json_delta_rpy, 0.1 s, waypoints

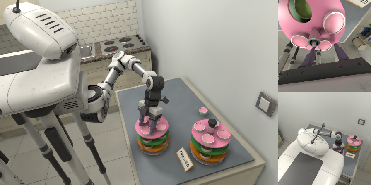R 464 -99 197, -31 -18 -93, 50 -87 0, 63. Base. Camera 363 -662 808, 13 81 -58, 97 -23 -11

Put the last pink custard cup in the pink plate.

{"arm": {"position": {"x": 22.6, "y": 13.6, "z": 46.1}, "rotation": {"roll": -0.1, "pitch": 0.4, "yaw": 0.0}}, "base": {"forward": 0.1, "left": -0.1, "turn_left": 0.0}}
